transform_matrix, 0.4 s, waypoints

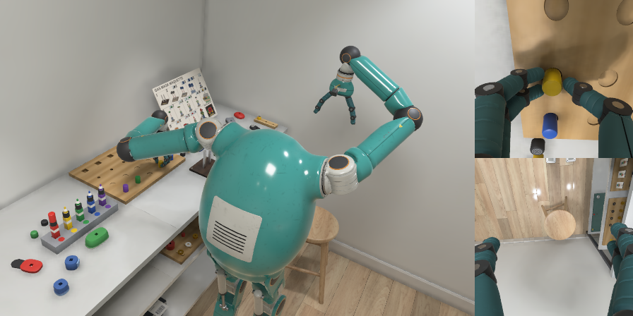R 361 -89 1233, 0 0 -100, 0 100 0, 126, tips 0 -75 146, 12 74 147, -12 74 147. L 144 608 823, 0 0 -100, -3 100 0, 21, tips 0 20 145, 12 -19 146, -12 -18 147. Base. Camera -1047 -434 1896, 74 39 -55, 52 -85 9
right matrix: -1.000 0.002 0.000 0.361 0.002 1.000 0.002 -0.089 0.000 0.002 -1.000 1.233; gripper: 0.126; thumb: 0.000 -0.075 0.146; index: 0.012 0.074 0.147; middle: -0.012 0.074 0.147
left matrix: -1.000 -0.026 0.000 0.144 -0.026 1.000 -0.002 0.608 0.000 -0.002 -1.000 0.823; gripper: 0.021; thumb: 0.000 0.020 0.145; index: 0.012 -0.019 0.146; middle: -0.012 -0.018 0.147
base: 0.000 0.000 0.000

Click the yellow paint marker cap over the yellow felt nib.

left matrix: -1.000 -0.026 0.000 0.142 -0.026 1.000 -0.002 0.607 0.000 -0.002 -1.000 0.831; gripper: 0.001; thumb: 0.000 0.018 0.146; index: 0.012 -0.012 0.146; middle: -0.012 -0.015 0.147
